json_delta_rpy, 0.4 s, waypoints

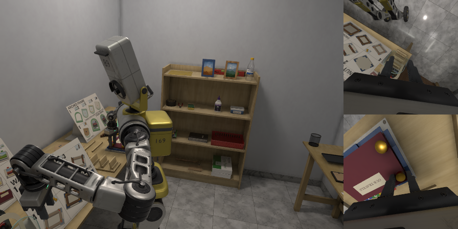R 131 -554 48, 0 0 -100, 68 73 0, 31. L 338 368 311, -5 -26 -97, 19 95 -26, 36. Base. Camera 149 1017 846, -25 -91 -34, -97 25 6

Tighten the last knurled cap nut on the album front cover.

{"right": {"position": {"x": 0.0, "y": 0.1, "z": 0.0}, "rotation": {"roll": -0.2, "pitch": 0.4, "yaw": -23.6}, "grip": 0.03}, "left": {"position": {"x": 0.0, "y": 0.1, "z": 0.0}}, "base": {"forward": -0.3, "left": 0.0, "turn_left": 0.0}}
